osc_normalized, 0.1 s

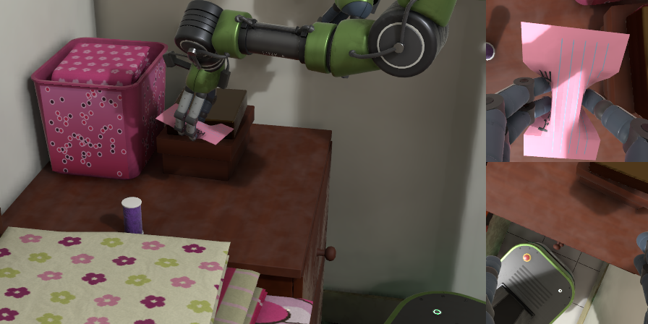R 380 14 264, 25 29 -92, 76 -65 1, 126, tips 0 -75 146, 12 74 147, -12 74 147. L 554 219 154, 25 4 -97, 14 -99 -1, 24, tips 0 21 146, 12 -20 147, -12 -20 147. Camera -257 1325 798, 47 -75 -47, -84 -54 0

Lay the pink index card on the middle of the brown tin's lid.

[0.000, 0.000, 0.000, 0.000, 0.000, 0.000, -1.00, 0.000, 0.000, 0.000, 0.000, 0.000, 0.000, 0.000, 0.000, 0.000, 0.058, -0.122, 0.033, -0.013, -0.022, 0.053, 0.65, 0.000, 0.000, 0.000, 0.000, 0.000, 0.000, 0.000, 0.000, 0.000]
